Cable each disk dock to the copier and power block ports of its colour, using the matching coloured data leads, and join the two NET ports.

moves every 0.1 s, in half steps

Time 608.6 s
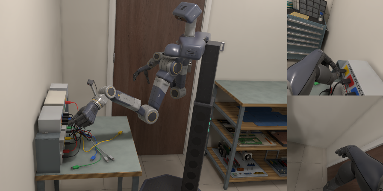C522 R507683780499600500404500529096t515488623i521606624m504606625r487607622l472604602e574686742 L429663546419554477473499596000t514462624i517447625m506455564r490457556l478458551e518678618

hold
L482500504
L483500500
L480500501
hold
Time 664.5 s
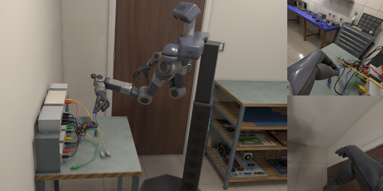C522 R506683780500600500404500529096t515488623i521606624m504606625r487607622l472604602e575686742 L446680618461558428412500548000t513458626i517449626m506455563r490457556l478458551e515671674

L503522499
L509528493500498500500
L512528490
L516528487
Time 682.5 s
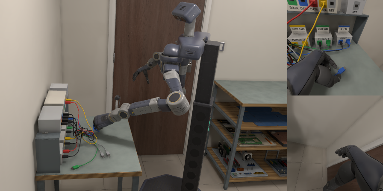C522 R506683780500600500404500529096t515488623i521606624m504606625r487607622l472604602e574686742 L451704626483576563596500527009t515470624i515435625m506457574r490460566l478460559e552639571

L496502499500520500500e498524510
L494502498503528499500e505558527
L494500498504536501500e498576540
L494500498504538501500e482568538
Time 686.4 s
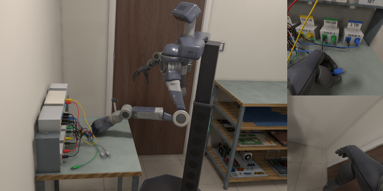C522 R506683780500600500404500529096t515488623i521606624m504606625r487607622l472604602e574686742 L446713631466577554585500553011t515472624i515435625m506456574r490460566l478460559e564676606

Lt500500501i499500500m501500500r500500499l501500500
Li500498500m500500501r500501500
Lm500500501r500500501
Lt499503500i500498500
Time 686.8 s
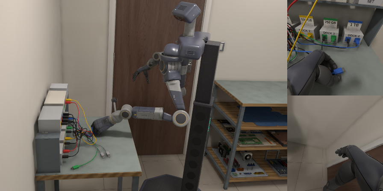C522 R507683780500600500404500529096t515488623i521606624m504606625r487607622l472604602e574686742 L445713631466577554584500553008t516470624i515436625m506456575r490460566l479461559e563676607

L502502501
Lt499499500i499500500
Lt499496500i500503500
hold
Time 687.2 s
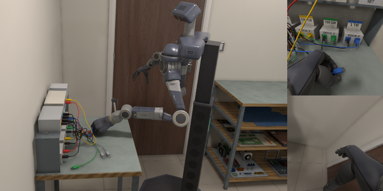C522 R506683780500600500404500529096t515488623i521606624m504606625r487607622l472604602e574686742 L445713632466577554584500553008t516469624i515435625m506456574r490460566l479460559e563676607

Lt499495500i500504500
Lt499495500i500504500
Lt499497499i500502499
Lt500492497i501507498m500500498r500500498l500500499
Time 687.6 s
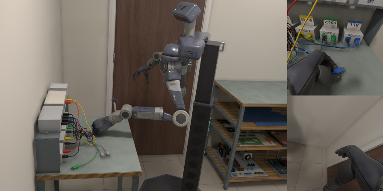C522 R507683780500600500404500529096t515488623i521606624m504606625r487607622l472604602e574686742 L446713632466577555585500553006t516468625i515438626m506456574r490460566l479460559e563676607

Lt500487496i502511497m500500497r500500497l500500497
Lm500500497
Lm500500497r500500497
Lm500500497r500500497l501499498
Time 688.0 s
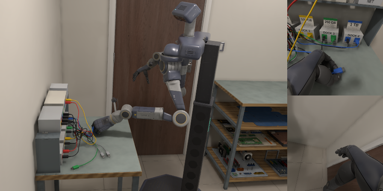C522 R507683780500600500404500529096t515488623i521606624m504606625r487607622l472604602e574686742 L446713632466577555585500553004t516467625i516440625m506456571r490460563l479460557e563676607

Lm500500497l501499498
Lm500500497r500500497l501499498
Lm500500497l500500498
Lm500500497r500499497l500500498
hold
Lm500500498l500500498
L501500498t500492498i501506498m500500501r500500501l500500501
Lt499499499i499500499m500499504r500502503l500500503
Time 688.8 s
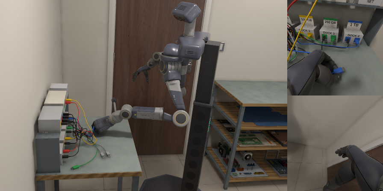C522 R507683780500600500404500529096t515488623i521606624m504606625r487607622l472604602e574686742 L446713632466577555585500553004t516467625i516440625m507456565r490459558l479459552e563676607

L501498498t499503500i499496500m500500504r500501506l500501504
Lt499504500i499496500m500502505l500501502
L502498501t499504500i500497500m500502505l501502503
Lr500499503l501501503
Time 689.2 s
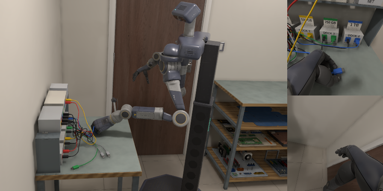C522 R506683780500600500404500529096t515488623i521606624m504606625r487607622l472604602e574686742 L445713632466577554584500553009t516470624i515435625m507458571r490460564l479461556e563676607

Lt499503500r500500502
Lm499499501
Lt499500500l500500501
Lt500499500i500501500m500499501
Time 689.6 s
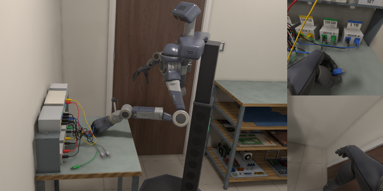C522 R506683780500600500404500529096t515488623i521606624m504606625r487607622l472604602e574686742 L445713632466577554584500554011t515472624i515435625m506457574r491460566l479461559e563676607

L503500499503502499500
L503498497506508496500e487482461
L501498496510512491500
L500498496512514490500
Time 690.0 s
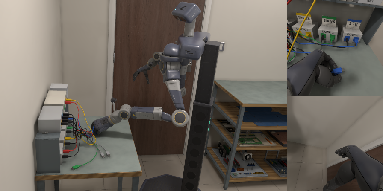C522 R506683780500600500404500529096t515488623i521606624m504606625r487607622l472604602e574686742 L446713631472575559587494549010t515471624i516435625m507457574r491460566l479461559e561672600

L500498496514516490500
L502500494514516492500
L501502496511512493500
L501502498506506496500i499500500
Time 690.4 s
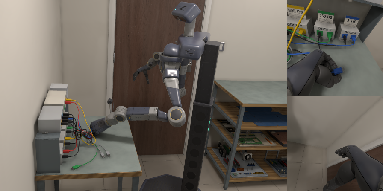C522 R506683780500600500404500529096t515488623i521606624m504606625r487607622l472604602e574686742 L446713631484571569591484538010t515471624i516436625m507457574r491460566l479461559e555665589

Lr499499501
hold
hold
Lt500495500i500503501
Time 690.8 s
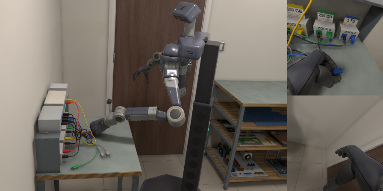C522 R506683780500600500404500529096t515488623i521606624m504606625r487607622l472604602e574686742 L446713631484570570591484537010t515471624i515436625m507457574r490460566l479461559e554664588

hold
Lt500495500i500505500
Lt499500500i501507500
Lt500496499i501507498r500500499
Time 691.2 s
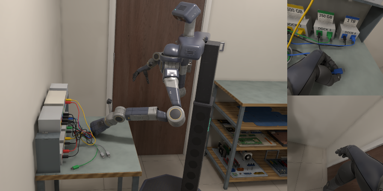C522 R506683780500600500404500529096t515488623i521606624m504606625r487607622l472604602e574686742 L445712630484570570591484537006t515468625i516438626m507457574r490460566l479461559e554664588

Lt501490497i502511496m500500497r500500497l500499498
Lt501486496i501513495l501500497
Li501512496m500500497r500500497l501500497
Lm500500497r500500497l501499497
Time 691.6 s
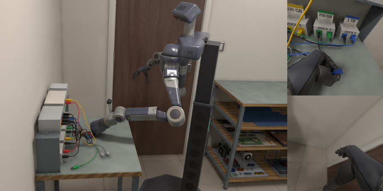C522 R506683780500600500404500529096t515488623i521606624m504606625r487607622l472604602e574686742 L446713631484570570591483537004t514468624i516441625m507456571r490460563l479461557e554665588

Lm500500497r500500497l501500497
Lm500500497r500500497l500500498
L504500501m500500497r500499497l500500498
hold
Lm500500497r500499497l500499498
hold
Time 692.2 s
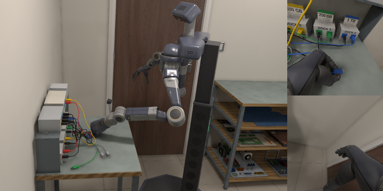C522 R506683780500600500404500529096t515488623i521606624m504606625r487607622l472604602e574686742 L446713631484570570591483537004t514468624i516440625m507456567r490459559l479460553e554665588

L504498501t502482494i503517494m500500497r500499498l500499499
L504494501496498500500t503476491i504523490m500499498l500499499
L504488500490494505500t503478493i504521492r500499499
L506480500486492510500t502486496i501514495m500499499r500499499l500499499
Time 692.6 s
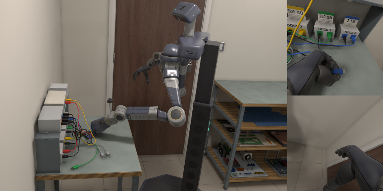C522 R506683780500600500404500529096t515488623i521606624m504606625r487607622l472604602e574686742 L446712631483572568591485539003t514467624i520441626m507456564r490458557l478459552e556665589

L508470496483490511500t503489497i497511496
L512462490481488512500t503488497
L513464488482484508500e532522540
L512472492490476503500e525530554
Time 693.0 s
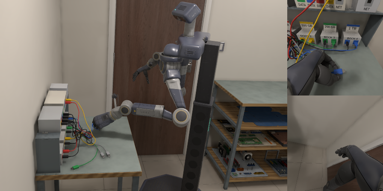C522 R506683780500600500404500529096t515488623i521606624m504606625r487607622l472604602e574686742 L447706628472578555588498548005t513468625i516441626m507455563r490457556l478458551e563670597

L513478494497470501500t503485495i502514495e521536565
L514476492498468499500t502487496i501512496e517532564
L514472490499468497500e509524557
L517470487499468497500t503486496i502513496e506518547
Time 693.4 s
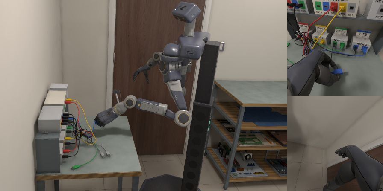C522 R506683780500600500404500529096t515488623i521606624m504606625r487607622l472604602e574686742 L450700626459580544572500569005t513468625i516441625m507455563r490457556l478458551e567677611

L518468485498468499500t503487496i502512496e503516539
L517466487498468499500e496516533
L517468487499468497500t503485495i502514495
L517472489499468497500t503483494i503516494
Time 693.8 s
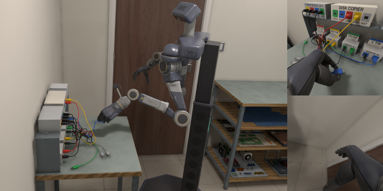C522 R506683780500600500404500529096t515488623i521606624m504606625r487607622l472604602e574686742 L453692622450581531553500585005t514468625i516441626m507455563r490457556l478458551e566680619

L514474492499468497500t502485495i502514495
L511478493499470497500t502488497i502512496
L506472489498470499500i501512496
L499460487496470499500
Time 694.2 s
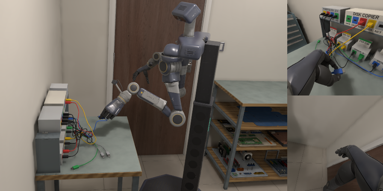C522 R506683780500600500404500529096t515488623i521606624m504606625r487607622l472604602e574686742 L455687620445581518531500595005t514468625i516441626m507455563r490457556l478458551e560684627

L494448483494470498500
L492442482494470498500t502486496
L491440479497470497500t502483495i502515495
L491440479496470499500t502481494i503517494
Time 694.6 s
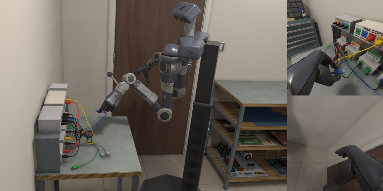C522 R506683780500600500404500529096t515488623i521606624m504606625r487607622l472604602e574686742 L453674615444583502508503600005t514468625i516441626m507455563r490457556l478458551e542686650

L487440478496470499500t502484495i503515495
L479442475496470499500t502482494i503518493
L469450474494470500500t502488496i502512496
L458462474494470500500t503486496i502514495
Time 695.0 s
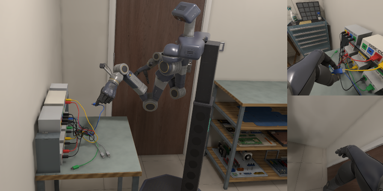C522 R506683780500600500404500529096t515488623i521606624m504606625r487607622l472604602e574686742 L449663610446583489488505599004t514467625i516441626m507455563r490457556l478458551e521677667

L448472472496474500500i502513496
L442484472497480501500t502487496i501512496
L441494474499488502500t502486496i502513496
L441500476t502484495i503516494
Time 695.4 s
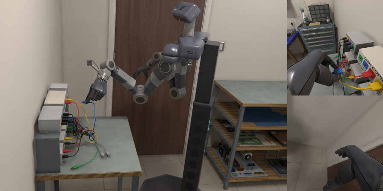C522 R506683780500600500404500529096t515488623i521606624m504606625r487607622l472604602e574686742 L437659604449583477470508595005t515467625i516441626m507455563r490457556l478458551e506668670

L442504479t502482494i503518493
L443508481t502480493i503520492
L451510484t502477492i503521491
L464510489t503475491i505523490
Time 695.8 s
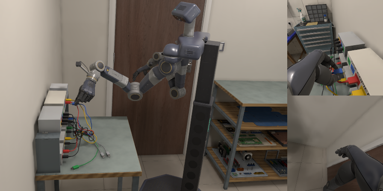C522 R506683780500600500404500529096t515488623i521606624m504606625r487607622l472604602e574686742 L422660599449583477469508595004t514467625i516441626m507455563r490457556l478458551e498663668

L481506495t503478493i504520492
L494502498t502485496i503514496m500500499
Lt502488496i502511496
Li501512496
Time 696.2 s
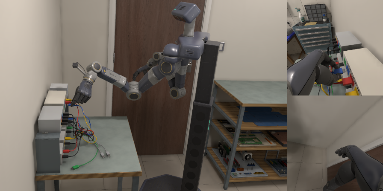C522 R506683780500600500404500529096t515488623i521606624m504606625r487607622l472604602e574686742 L419662598449583477470508595004t514467625i517441626m507455563r490457556l478458551e497663667

hold
hold
L498500499
L494500498
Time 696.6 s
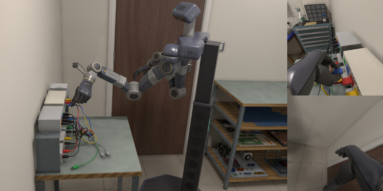C522 R506683780500600500404500529096t515488623i521606624m504606625r487607622l472604602e574686742 L418662598449583477470508595005t514468624i516441626m507455562r490457556l478458551e497663667

L493498495
L495498496
L494498498
L496498499
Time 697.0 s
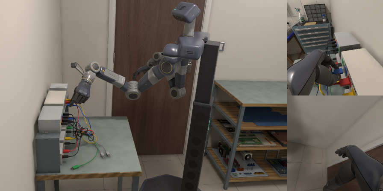C522 R506683780500600500404500529096t515488623i521606624m504606625r487607622l472604602e574686742 L417662597449583477470508595005t514468624i516441626m507455562r490457556l478458551e495662666

L496498499
hold
L497500501
Lt503486496i502514495
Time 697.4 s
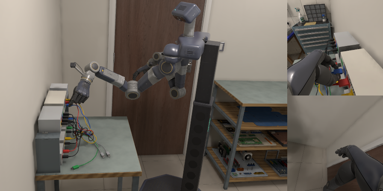C522 R507683780500600500404500529096t515488623i521606624m504606625r487607622l472604602e574686742 L416661597449583477469508595004t514467624i516441626m507455562r490457556l478458551e495661666

L495500502t503484495i502516494e498494506
Lt503482494i502518493
L495500502t504480494i504520492
Lt504479493i504522491
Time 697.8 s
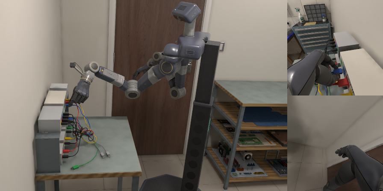C522 R507683780500600500404500529096t515488623i521606624m504606625r487607622l472604602e574686742 L416661597449583477469508595004t513467624i516440626m507455562r490457556l478458551e494660666

Lt505478492i504523490
hold
hold
L495500502t505477491i503526488
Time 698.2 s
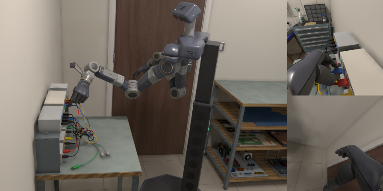C522 R507683780500600500404500529096t515488623i521606624m504606625r487607622l472604602e574686742 L416662597449583477469508595003t513466624i518440626m507455562r490457556l478458551e494660666

L493500502t505476491i503527488
L490500503t506475490
L490500503
L490502503
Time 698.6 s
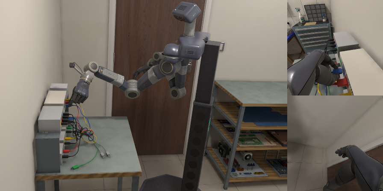C522 R507683780500600500404500529096t515488623i521606624m504606625r487607622l472604602e574686742 L415662597449583477469508595003t512466624i515440626m507455562r490457556l478458551e494660666

L489502502
hold
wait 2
Lt509467484i508537480m500500501
L492500504t509464482i508539478
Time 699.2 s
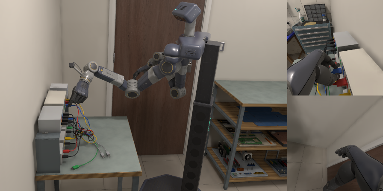C522 R507683780500600500404500529096t515488623i521606624m504606625r487607622l472604602e574686742 L415662597449583477469508595002t512465624i515440626m507455562r490457556l478458551e494660666

L490500503i509539477
L489500502
L486500503
L486500503
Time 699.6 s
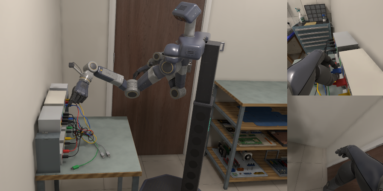C522 R507683780500600500404500529096t515488623i521606624m504606625r487607622l472604602e574686742 L414662597450583477469508595002t511464623i515440626m507455563r490457556l478458551e493659666

L486502503
L484502503t512465483i509539478
hold
L484502503
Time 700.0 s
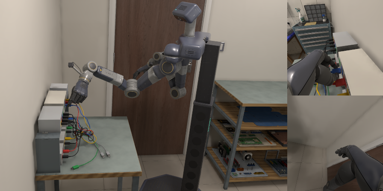C522 R507683780500600500404500529096t515488623i521606624m504606625r487607622l472604602e574686742 L414662597450583477469508595001t511463623i515439626m507455563r490457556l478458551e493659666

hold
hold
hold
hold
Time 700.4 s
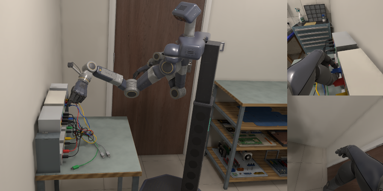C522 R507683780500600500404500529096t515488623i521606624m504606625r487607622l472604602e574686742 L413662597450583477469508595001t512463623i515439626m507455563r490457556l478458551e493659666

L497500501t511469485i508538480
L504500501t511472487i507535482
L506500502t510474489i507532485
L507500505t509476490i506530486
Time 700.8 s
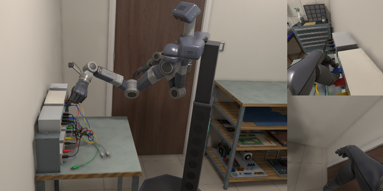C522 R506683780500600500404500529096t515488623i521606624m504606625r487607622l472604602e574686742 L413662597449583477469508595002t514464624i516439626m507455563r490457556l478458551e493660666

Lt508477491i505529487
Lt507478491
Lt507478492i505527488
Lt506479492
Lt504484495i502521492
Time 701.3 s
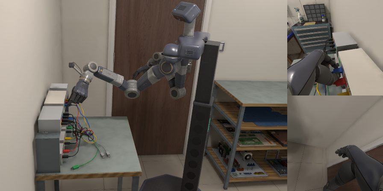C522 R506683780500600500404500529096t515488623i521606624m504606625r487607622l472604602e575686742 L414662597449583477470508595003t515465624i516439626m507455563r490457556l478458551e494660666

Lt502494498i501507498
L503500503t500501500i501499500
Lt501502500i501498500
Lt501504500i501497500
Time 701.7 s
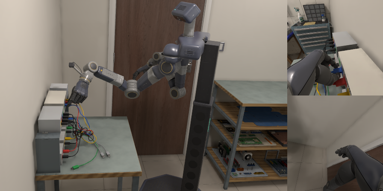C522 R506683780500600500404500529096t515488623i521606624m504606625r487607622l472604602e575686742 L414662597449583477470507595004t515465624i516436626m507455563r490457556l478458551e494660666

Lt500505500i500497500
Lt500509500i499496499m500501505r500501502l500502504
Lt500510501i499498499m499501506r500502506l500501503
Lt499511501i499500499m499500506r500500505l501502506
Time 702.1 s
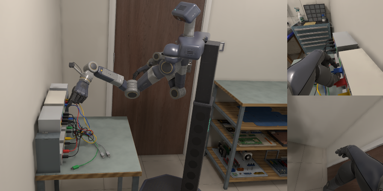C522 R507683780500600500404500529096t515488623i521606624m504606625r487607622l472604602e575686742 L414662597449583477469507595007t516466623i516433626m507456565r490458557l478459553e494660666

Lt499511502m500500503r500501503l501500503
L502498505t498512502m500500502r500500502l500500503
L509488510t498512502m500500502r500500502l500500502
L519476513t498512502m500500502r500500502
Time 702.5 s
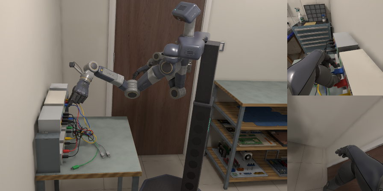C522 R506683780500600500404500529096t515488623i521606624m504606625r487607622l472604602e575686742 L415660597449583477469507595011t516471624i515433625m506456570r490459563l478460557e494660667

L536470511m500500502r500500502
L552468509501498498500m500500502r500500502l500500501
L568474500502488494500t499499500m500500502r500500502
L580482491506480489500t500494499m500500502
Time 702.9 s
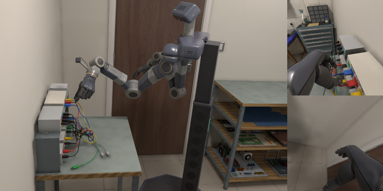C522 R507683780500600500404500529096t515488623i521606624m504606625r487607622l472604602e575686742 L425654599451584476466507594020t514480625i515433625m506456573r490459565l478460559e496661669

L585494482511474487500t501493499r500501501e497492509
L585504478511472487500t501495499l501501501e493490506
L580510474512472485500
L577514471514470486500
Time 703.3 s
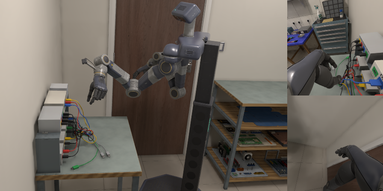C522 R506683780500600500404500529096t515488623i521606624m504606625r487607622l472604602e574686742 L444655595465590475449504586013t515473624i515433625m507456574r490460566l479461560e495660670

L568514472515470488500t500499500
L556514476515472488500e478478496
L541510481516474487500e470460506
L531506486515474488500e468454505
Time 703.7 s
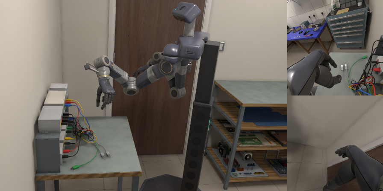C522 R506683780500600500404500529096t515488623i521606624m504606625r487607622l472604602e574686742 L457658589479596479431500573013t515473624i515433625m507456574r490460566l479461560e491655669

L515504493509484493500e480472501
L505502498e494492500
hold
hold
hold
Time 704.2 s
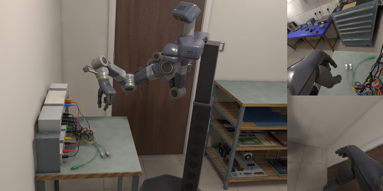C522 R506683780500600500404500529096t515488623i521606624m504606625r487607622l472604602e575686742 L459659589483597482426500568013t515473624i515433625m507456574r490460566l479461560e488651669

Lt500504501i500495502m499500505
Lt499516502i500482502m499497521
Lt500529501i503471501m498475543
Lt500534498i506469497m498451545
